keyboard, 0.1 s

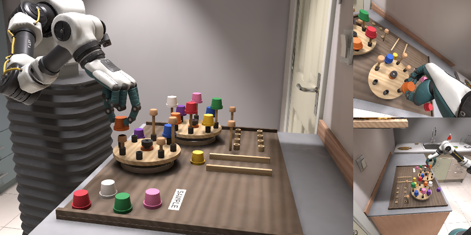R -127 214 780, 0 100 0, 93 0 -37, 24, tips 15 26 124, 24 65 125, 6 65 125, -10 42 59, -22 41 54. Base. Camera 350, 0 26 96, 100 0 0

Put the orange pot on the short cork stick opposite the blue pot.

> x15
